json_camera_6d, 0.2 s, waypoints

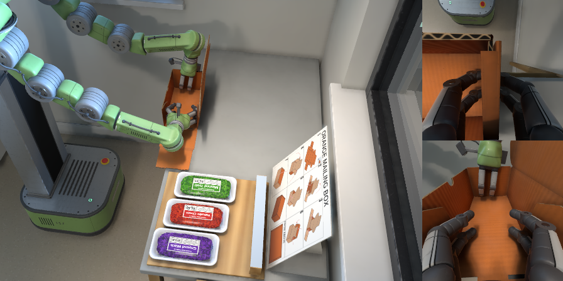R -115 -127 1819, 13 -48 87, 99 11 -8, 62, tips 18 -40 147, 18 38 147, -18 38 147, -18 -40 146. L -113 -251 1961, -17 61 78, 13 -77 63, 3, tips 18 4 144, 18 -15 144, -18 -14 143, -18 5 145. Base. Camera 2104, 1 -66 -75
{"right": {"position": [-0.115, -0.127, 1.819], "rotation": [0.056, -0.868, -0.493, 0.990, 0.111, -0.083], "gripper": 0.062, "thumb": [0.018, -0.040, 0.147], "index": [0.018, 0.038, 0.147], "middle": [-0.018, 0.038, 0.147], "ring": [-0.018, -0.040, 0.146]}, "left": {"position": [-0.113, -0.251, 1.961], "rotation": [-0.977, -0.206, -0.047, 0.131, -0.767, 0.628], "gripper": 0.003, "thumb": [0.018, 0.004, 0.144], "index": [0.018, -0.015, 0.144], "middle": [-0.018, -0.014, 0.143], "ring": [-0.018, 0.005, 0.145]}, "base": [0.000, 0.000, 0.000]}

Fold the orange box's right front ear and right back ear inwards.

{"right": {"position": [-0.113, -0.129, 1.822], "rotation": [0.056, -0.869, -0.492, 0.990, 0.112, -0.084], "gripper": 0.067, "thumb": [0.018, -0.041, 0.147], "index": [0.018, 0.043, 0.147], "middle": [-0.018, 0.039, 0.147], "ring": [-0.018, -0.040, 0.146]}, "left": {"position": [-0.119, -0.244, 1.971], "rotation": [-0.968, -0.238, -0.082, 0.136, -0.767, 0.627], "gripper": 0.000, "thumb": [0.018, -0.016, 0.131], "index": [0.018, 0.016, 0.127], "middle": [-0.018, 0.014, 0.128], "ring": [-0.018, -0.027, 0.123]}, "base": [0.000, 0.000, 0.000]}
